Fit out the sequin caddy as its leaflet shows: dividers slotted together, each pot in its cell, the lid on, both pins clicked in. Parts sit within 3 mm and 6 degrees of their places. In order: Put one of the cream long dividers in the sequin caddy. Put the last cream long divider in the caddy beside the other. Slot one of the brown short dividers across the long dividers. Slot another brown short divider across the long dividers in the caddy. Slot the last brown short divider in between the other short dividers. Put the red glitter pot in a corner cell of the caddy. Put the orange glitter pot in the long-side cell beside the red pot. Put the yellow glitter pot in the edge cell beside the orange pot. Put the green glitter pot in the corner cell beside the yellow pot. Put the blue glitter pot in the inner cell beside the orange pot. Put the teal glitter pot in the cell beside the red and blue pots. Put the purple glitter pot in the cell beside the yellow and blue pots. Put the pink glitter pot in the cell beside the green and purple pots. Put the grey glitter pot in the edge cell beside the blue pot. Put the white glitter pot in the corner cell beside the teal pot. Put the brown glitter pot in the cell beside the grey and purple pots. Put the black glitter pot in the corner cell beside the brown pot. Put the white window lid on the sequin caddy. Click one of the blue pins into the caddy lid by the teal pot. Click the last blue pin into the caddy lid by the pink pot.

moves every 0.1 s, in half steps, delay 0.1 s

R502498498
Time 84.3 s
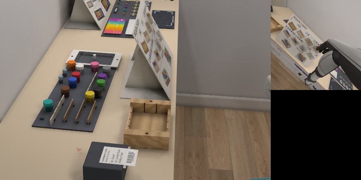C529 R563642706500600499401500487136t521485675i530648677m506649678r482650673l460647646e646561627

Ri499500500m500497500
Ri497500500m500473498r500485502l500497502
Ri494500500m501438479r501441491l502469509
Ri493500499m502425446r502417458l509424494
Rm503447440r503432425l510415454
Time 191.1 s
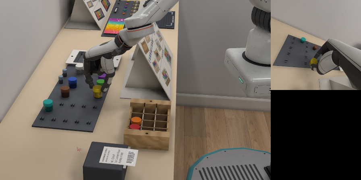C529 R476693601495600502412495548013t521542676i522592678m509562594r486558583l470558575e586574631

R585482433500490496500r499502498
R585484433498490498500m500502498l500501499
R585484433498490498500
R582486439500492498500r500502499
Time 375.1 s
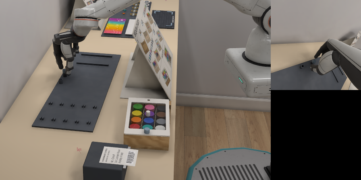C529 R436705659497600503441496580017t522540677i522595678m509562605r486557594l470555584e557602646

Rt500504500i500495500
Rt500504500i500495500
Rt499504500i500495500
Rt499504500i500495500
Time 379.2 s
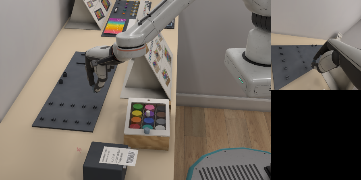C529 R474690595487597520447477581002t521550676i523583678m510564589r486561580l469559572e579589615

R606494496490502492500
R612494504488502490500
R614494506488504490500
R610494506488504488500
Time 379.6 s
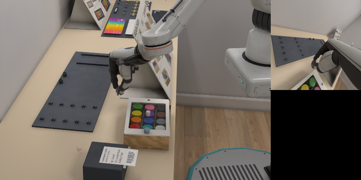C529 R496689592490599513447484583002t521550676i523583678m510564589r486561580l469559572e590578618

R604496506490504488500
R584502505492502490500
R560510504494502494500
R532512505
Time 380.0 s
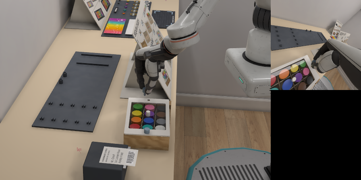C529 R517688592495600506448493585002t521550676i523583678m510564589r486561580l469559572e602568624

R510510504
R502506502500500496500
R502504502
hold
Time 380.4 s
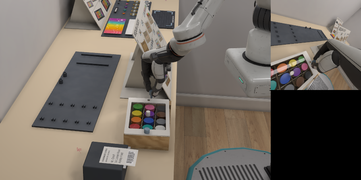C529 R521691592497600504449495586002t521550676i523583678m510564589r486561580l469559572e603567624

hold
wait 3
R500498504
hold
hold
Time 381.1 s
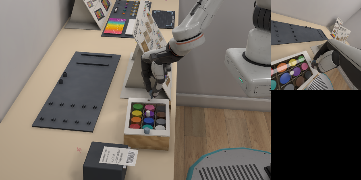C529 R522691592498600504449495586002t521550676i523583678m510564589r486561580l469559572e603568624

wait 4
R498500502t502514496i502486496l500500501
R492502502t502516495i502484495
R490504500
R490504500t503517495
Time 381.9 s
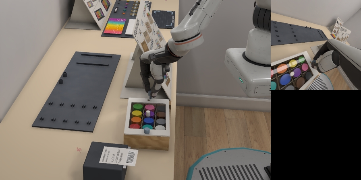C529 R520692593498600504448495586002t522550676i522583678m510563589r486561580l468559572e602568624

R496504502i503484494
R500504502
R502500502498500500500
hold
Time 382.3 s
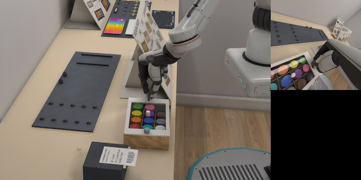C529 R519693592498600504449495586002t522550676i523583678m510563589r486561580l468559572e601569623

hold
hold
R502500502
hold
R500500502
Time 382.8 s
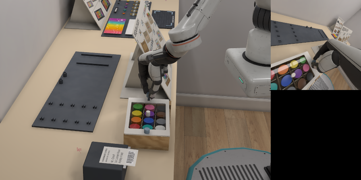C529 R519693592498600504449496586002t522550676i523583678m510563589r486561580l468559572e601569624

hold
hold
R502498502
hold
hold
R502500502
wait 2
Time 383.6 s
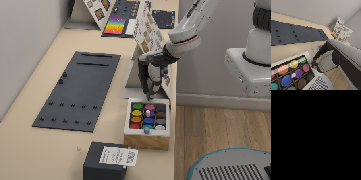C529 R519693592498600504449496586002t522550676i523583678m510563589r486561580l468559572e601569623

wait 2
R502498502
R506498502
R508498502
R508498502
R508500502
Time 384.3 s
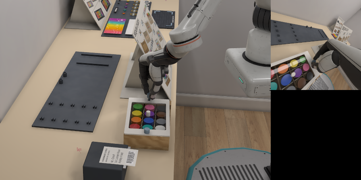C529 R520693592498600504449496586002t522550676i523583678m510563589r486561580l468559572e601569623

R508500502
hold
hold
hold
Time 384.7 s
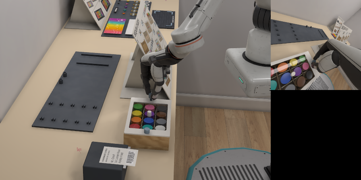C529 R521693592498600504448496586002t522550676i523583678m510563589r486561580l468559572e602568624

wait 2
R502500502
R502502502
R502506502
R500508502t501516495l501501500
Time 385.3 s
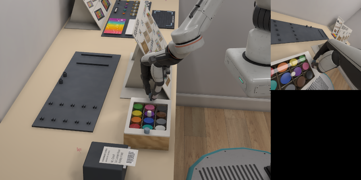C529 R521694592498600504449496586001t522550676i523583678m510564589r486561580l468559572e602568623

R502508502
R502508502
hold
hold
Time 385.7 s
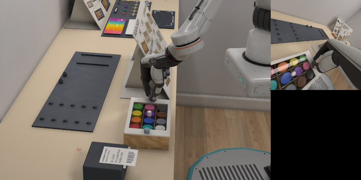C529 R521695592498600504448496586001t522550676i523583678m510564589r486561580l469560572e601569623

hold
R502502504
R502506504
R502508502
R502508502
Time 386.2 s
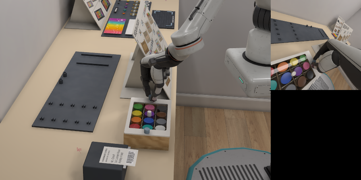C529 R521695592497600504448496586001t522550676i523583678m510564589r486561580l469560572e601569623

hold
R502506504
hold
hold
